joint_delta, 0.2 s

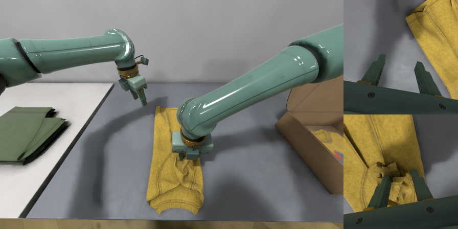R joints 133 16 -122 123 120 -68 118, 396 -59 32, 0 -1 -100, -5 -100 1, 39. L joints 120 28 -102 80 133 -98 36, 616 139 116, 7 -7 -100, -70 -71 1, 55. Torso joints 190. Base. Head 0 45. Camera 217 0 424, 71 0 -71, 0 -100 0

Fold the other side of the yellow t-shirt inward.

R495499497499491504503500 E500500
